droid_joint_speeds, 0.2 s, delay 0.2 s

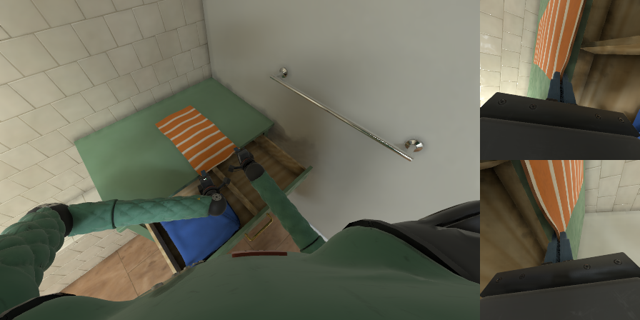R joints -7 13 -20 108 -8 -28 -76, 703 -122 832, 92 22 -33, 30 17 94, 3. L joints 43 32 -101 112 -31 -96 24, 601 60 831, 93 18 -32, -30 -17 -94, 3. Torso joints 860. Base. Camera 129 -15 1607, 55 -12 -83, -21 -98 0

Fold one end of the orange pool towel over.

[-0.12, 0.14, 0.00, 0.22, 0.07, -0.26, -0.02, 0.97, -0.08, -0.04, 0.03, 0.13, 0.06, -0.10, -0.05, 0.97, 0.001, 0.000, 0.000, 0.00]
